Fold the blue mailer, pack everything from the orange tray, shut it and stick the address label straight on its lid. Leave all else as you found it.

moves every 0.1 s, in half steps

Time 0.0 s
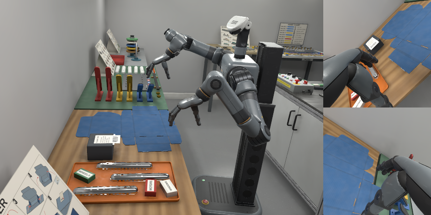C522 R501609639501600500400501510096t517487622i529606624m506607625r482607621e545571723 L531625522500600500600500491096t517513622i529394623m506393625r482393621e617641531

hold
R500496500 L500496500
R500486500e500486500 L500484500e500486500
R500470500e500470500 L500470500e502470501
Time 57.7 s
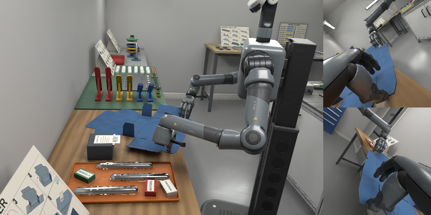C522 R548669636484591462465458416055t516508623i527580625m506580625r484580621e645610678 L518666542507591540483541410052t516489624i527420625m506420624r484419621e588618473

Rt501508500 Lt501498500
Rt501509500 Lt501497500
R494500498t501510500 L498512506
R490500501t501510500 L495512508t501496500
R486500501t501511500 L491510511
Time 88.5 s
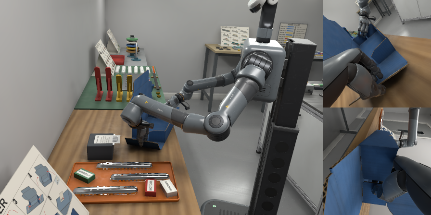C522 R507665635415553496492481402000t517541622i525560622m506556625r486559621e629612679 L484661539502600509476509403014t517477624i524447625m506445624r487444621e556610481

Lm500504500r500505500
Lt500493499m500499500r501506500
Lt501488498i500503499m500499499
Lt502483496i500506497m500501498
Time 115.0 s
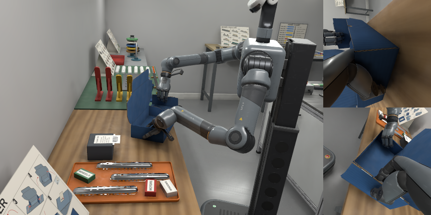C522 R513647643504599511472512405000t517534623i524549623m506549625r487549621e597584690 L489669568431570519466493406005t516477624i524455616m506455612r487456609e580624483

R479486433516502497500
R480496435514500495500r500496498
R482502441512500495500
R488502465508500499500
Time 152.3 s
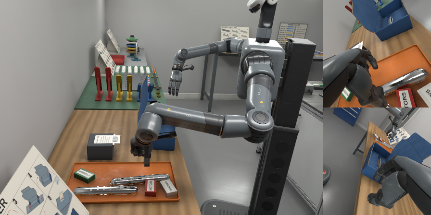C522 R530637651497599486476486404034t517521624i526572625m506572624r485572621e616567698 L488647477500600500536500407027t517484608i527424609m506456575r487460567e582596455

L492536503500502500500
L484572507500504500500
L486588507500504500500
L490584505
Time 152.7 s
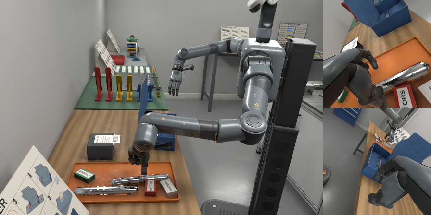C522 R530637651497599486476486404034t517521624i526572625m506572624r485572621e616567698 L485659478501600500535500406027t517484608i527424609m506456575r487460567e578600459

L498572502
L500556502
L500540500
L502530500
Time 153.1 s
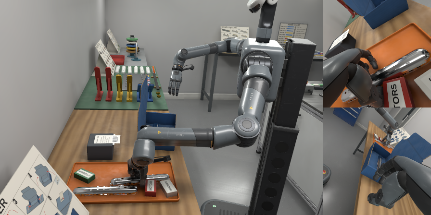C522 R530637651497599486476486404034t517521624i526572625m506572624r485572621e616567698 L485672478500600500534500406027t517484608i527424609m506457573r487460567e575605463

L502520498
Lm500499503
hold
Lm500499504
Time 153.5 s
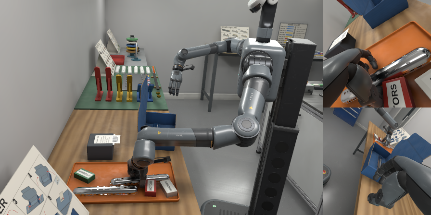C522 R531637651497599486476486404034t517521624i526572625m506572624r485572621e616567698 L485672478499600500534500406027t517484607i527424609m506456571r487460567e575605464

Lt500497500i500503500
Lt500495500i500505500m500500504
Lt500497500
Lt500501500i500505500
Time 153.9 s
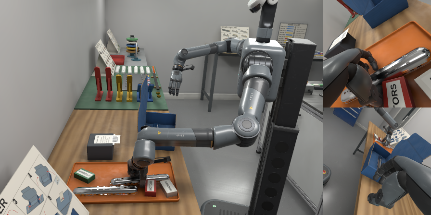C522 R531637651497599486476486404034t517521624i526572625m506572624r485572621e616567698 L485672478499600500534500406023t517482607i526429609m506456571r487460567e575605464

Li499505500
Li500505500
Li499505500
Li499505500m500500504
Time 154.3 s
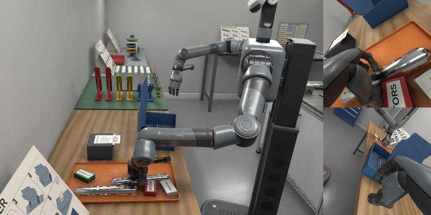C522 R530637651497599486476486404034t517521624i526572625m506572624r485572621e616567698 L485673478499600500534500406021t517483607i526435609m506456571r487460567e575605464

Lt500499500i500501500
Lt500496500i500502499m500500502r500500499
Lt501492499i500506497m500500499r500500497
Lt501491498i500508496m500500497
L504514498m500500497r500500497
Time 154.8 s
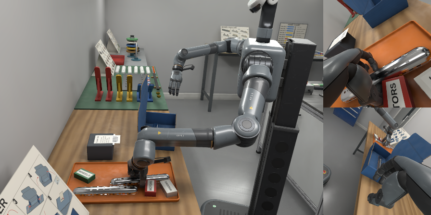C522 R530637651497599486477486404034t517521624i526572625m506572624r485572621e616567698 L485673478499600499534500406019t517480607i526433609m506456570r487460564e575605463

L502506500t500494499m500500497r500500497
L502498500m500500497r500500497
L502486502m500500497r500500497
L502472500
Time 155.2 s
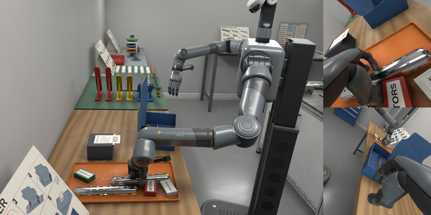C522 R530637651497599486476486404034t517521624i526572625m506572624r485572621e616567698 L485671478500600500535500406018t517478608i526433609m506456565r487460560e576605463

L500450498i499511496m500499498r500499497
L502432502
L509420513500498500500
L518422525500494498500i499510495r500499499
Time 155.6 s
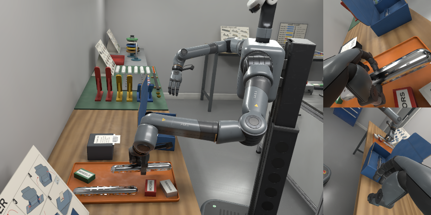C522 R530637651497599486476486404034t517521624i526572625m506572624r485572621e616567698 L486656480500600500536500407018t516478608i526433610m506455564r487459558e579601459

L520442531498482496500
L518464531496470494500
L520478535496464494500
L523484539496462494500
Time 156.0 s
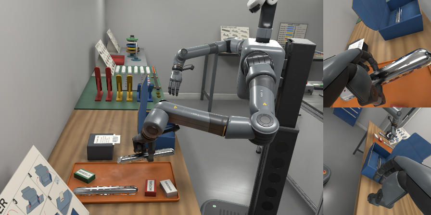C522 R530637651497599486476486404034t517521624i526572625m506572624r485572621e616567698 L491649487504600497555495417018t516478608i526433609m506455564r487458557e587598455

L527486544496462494500
L527486546496464494500
L529486548494464494500
L527486548494462494500
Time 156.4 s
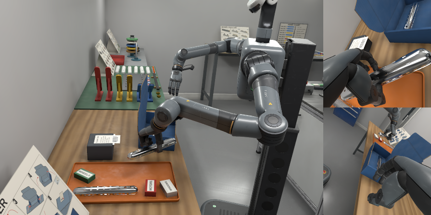C522 R530637651497599486476486404034t517521624i526572625m506572624r485572621e616567698 L496647496508600495573490433018t516478608i526433609m506455564r487458557e594597454

L527488548496462494500
L525488548496462494500
L523490551496464494500
L522490555496464494500
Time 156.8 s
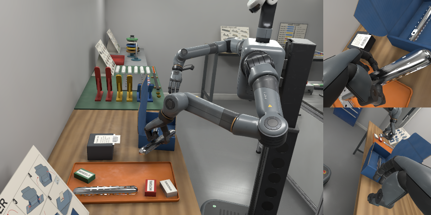C522 R530637651497599486476486404034t517521624i526572625m506572624r485572621e616567698 L502644506514599494589485456018t516478608i526433609m506455564r487458557e596599455

L523492569498468498500
L522492583498474502500
L521496597500478506500
L517500605501480508500
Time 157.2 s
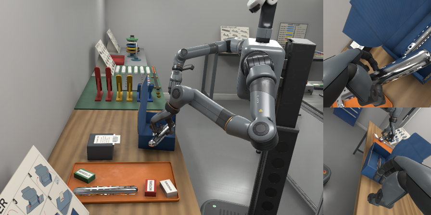C522 R530637651497599486476486404034t517521624i526572625m506572624r485572621e616567698 L507644526513599496597487478018t516478608i526433609m506455564r487458557e591606460

L513502609503482508500
L511502607503482508500t502495497r500499499
L513502607503482508500
L513502607503482508500
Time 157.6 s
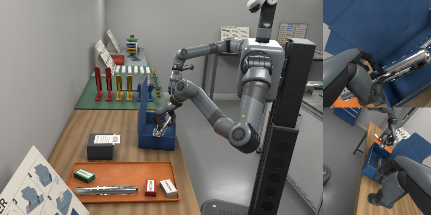C522 R530637651497599486476486404034t517521624i526572625m506572624r485572621e616567698 L509645547508600498599492490018t517478608i526432609m506455564r486457556e580617473

L513502609503482508500
L513504607501484508500
L511502598500484506500
L510502584502486506500
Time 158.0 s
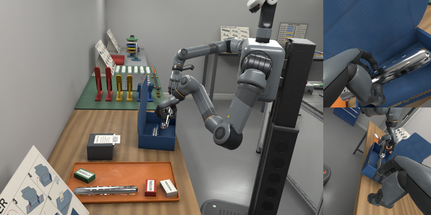C522 R530637651497599486476486404034t517521624i526572625m506572624r485572621e616567698 L511645570502600500600498503018t517478608i526432609m506455564r486457556e571625492

L507500550502492504500
hold
L500498500
L500500498
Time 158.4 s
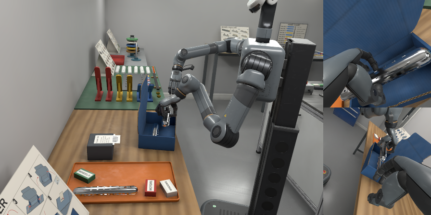C522 R530637651497599486476486404034t517521624i526572625m506572624r485572621e616567698 L512646576500600500600500507018t517478608i526432609m506455564r486457556e569627499

L500506500500500500500
L500532500
L498560500e511500485
L498574500e513500485
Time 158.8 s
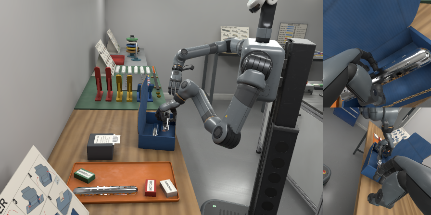C522 R530637651497599486476486404034t517521624i526572625m506572624r485572621e616567698 L511655576500600500600500507018t517478608i526432609m506455564r486457556e571627497

L498574498e515502489
L500570500e516502493
L500562500e512502497
L502548500e508502499
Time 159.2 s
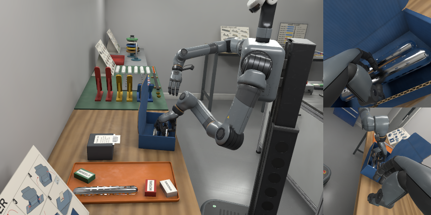C522 R530637651497599486476486404034t517521624i526572625m506572624r485572621e616567698 L511669576500600500600500507018t517478608i526432609m506455564r486457556e574628496

L502534500
L500516500
hold
hold
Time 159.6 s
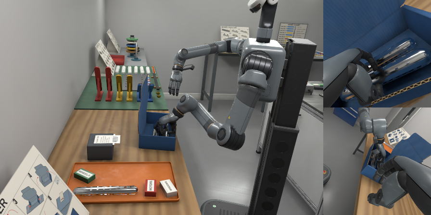C522 R530636651497599486477486404034t517521624i526572625m506572624r485572621e616567698 L511671576499600501600501507018t517478608i526432609m506455564r486457556e574628496

L502512498t501497499i499508497
Lt501499499i500503499
Lt500501500i500499500
Lt500501500i500498500
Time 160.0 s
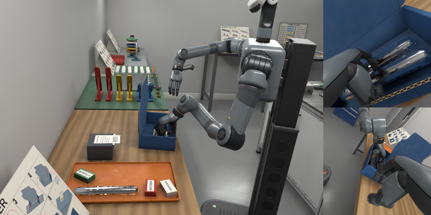C522 R530637651497599486476486404034t517521624i526572625m506572624r485572621e616567698 L511671576499600501600501506019t517479608i526432609m506455564r486457556e574628495

Lt500502500i500497500
Lt500503499i500497500
Lt500507501i501492501m500500502r500501502
Lt500508500i501491501m500501505r500501505
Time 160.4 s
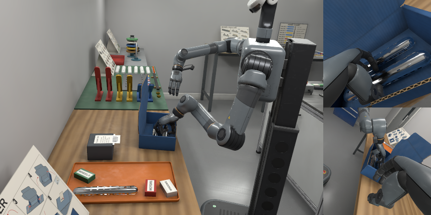C522 R530637651497599486476486404034t517521624i526572625m506572624r485572621e616567698 L511671576499600501600501506021t517479608i526430608m506455564r486457557e574628495

Lt500509500i501491501m500502507r500501505
Lt500508499i501494500m500501507r500501505
L504506500498500500500t500508500m500500505r500501505
L502500500497498514500t500507499i500498501m500500504r500501504
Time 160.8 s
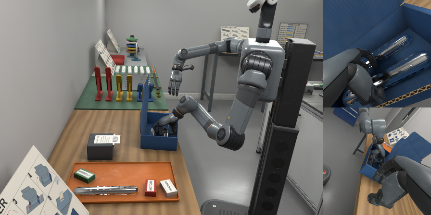C522 R530637651497599486476486404034t517521624i526572625m506572624r485572621e616567698 L511672576497600500600503506032t517487608i527421609m506456573r487459564e574628495

L496490500498498528500i500500501m500500502r500501503
L490490501498500534500i500502500
L480492501498500536500t500499499i500503500
L468496502498500532500t500497499i500503500
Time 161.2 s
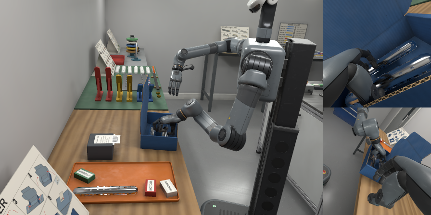C522 R530636651497599486476486404034t517521624i526572625m506572624r485572621e616567698 L507670576473596498596527506031t518487608i527423609m506456574r487460566e575628494

L458500505498500524500t500497499i500502500e478494505
L450502505499500514500t500497499e473494510
L454498503e477494510
L476476502502500496500e486496503
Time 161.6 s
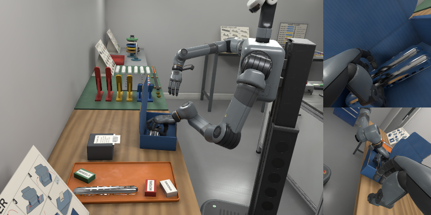C522 R530637651497599486476486404034t517521624i526572625m506572624r485572621e616567698 L498670577464593497593536506028t518485608i527424609m506456574r487460566e571627496

L502452498501500490500e494496496
L518426493501500484500t500499500e497496492
L523412484499502480500e495494490
L520420467495508480500e494488474
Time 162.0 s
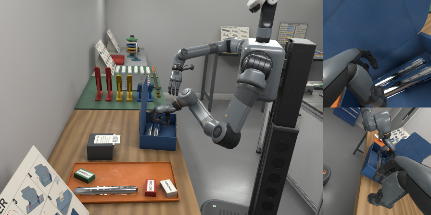C522 R530637651497599486476486404034t517521624i526572625m506572624r485572621e616567698 L501656576475597498597525506027t518483607i527424609m506456574r487460566e570626495

L516440445489516483500e495478452
L509464425483522485500
L506482413479528487500
L504490408477530490500
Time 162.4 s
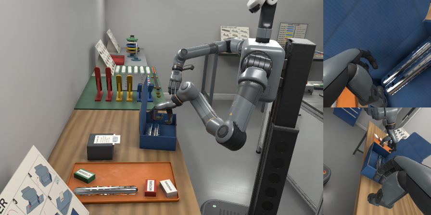C522 R530637651497599486476486404034t517521624i526572625m506572624r485572621e616567698 L504646558486598489598513485026t518483607i527424609m506456574r487460566e570619481

L503492404477528490500e518432411
L503492404479528489500e520422412
L503494404479528489500e525414418
L503496404479528487500
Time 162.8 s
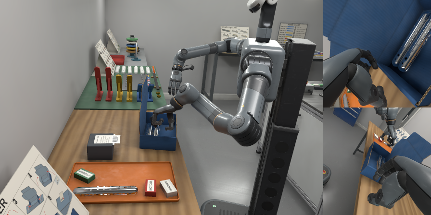C522 R530637651497599486476486404034t517521624i526572625m506572624r485572621e616567698 L504645537489596476593501463026t518483607i527424609m506456574r487460566e575603462

L501494404479528487500
L499494404479530489500
L496496406479530489500
L486500405485530493500
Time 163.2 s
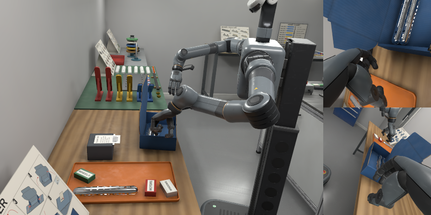C522 R530637651497599486476486404034t517521624i526572625m506572624r485572621e616567698 L504643518491593465584488447026t518483607i527424609m506456574r487460566e581580450

L471502404492530497500
L456504407498532500500
L444506410504532504500
L438508410508532505500
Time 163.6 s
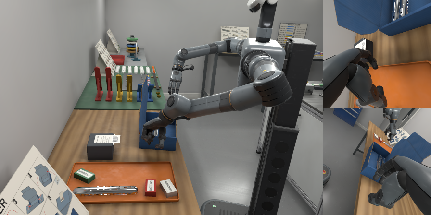C522 R530637651497599486476486404034t517521624i526572625m506572624r485572621e616567698 L493644496481593467566487426026t518483607i527424609m506456574r487460566e584560447

L440510414508532505500
L451506433506526506500
L461502451504518504500
L469502460502514502500
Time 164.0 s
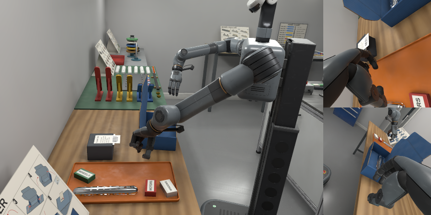C522 R530637651497599486476486404034t517521624i526572625m506572624r485572621e616567698 L483645483473593475553492415026t518483607i527424609m506456574r487460566e575544452

L472502468504514502500
L467506456504518502500e517588481
Re500500500 L449506435504528504500e517636485
L441508422506532506500
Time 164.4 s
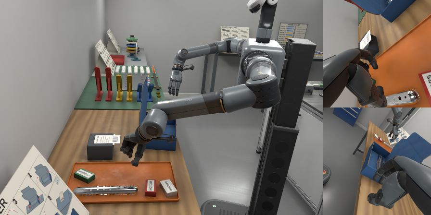C522 R530637651497599486476486404034t517521624i526572625m506572624r485572621e616567698 L475645473468593481541495409026t518483607i527424609m506456574r487460566e578563448

L439510424508532505500
L452508445504526504500
L478504475500514502500
hold
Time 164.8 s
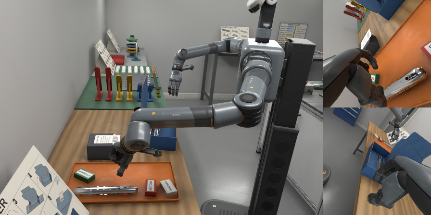C522 R530637651497599486476486404034t517521624i526572625m506572624r485572621e616567698 L466647461464593491524500403026t518483607i527424609m506456574r487460566e571581453

hold
L502498498
L492516495t500501500i500499500
L476550494
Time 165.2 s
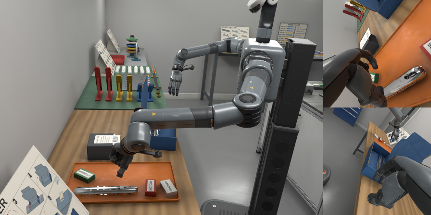C522 R530637651497599486476486404034t517521624i526572625m506572624r485572621e616567698 L465649461463593491525500403027t518484607i527424609m506456574r487460566e570581453

L466576494
L464586494
L468580494500500500500
L474568496
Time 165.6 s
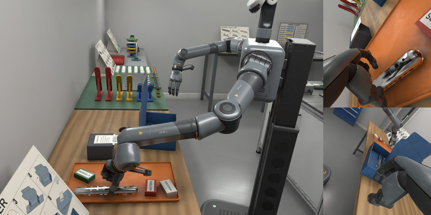C522 R530637651497599486476486404034t517521624i526572625m506572624r485572621e616567698 L458667459464593491525501403028t518484607i527423609m506456574r487460566e558593464

L480552495
L486538497
L492526497
hold
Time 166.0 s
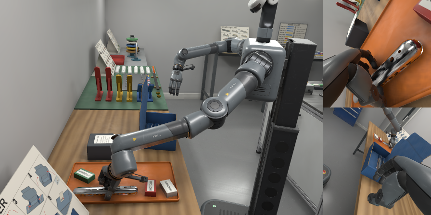C522 R531636651496599486477486404034t517521624i526572625m506572624r485572621e616567698 L455671459463593492525501403027t517484607i527425607m506456574r487460566e548594474

Li500497503
hold
Lt500501501i500496504
L500522496t500495500i500503503
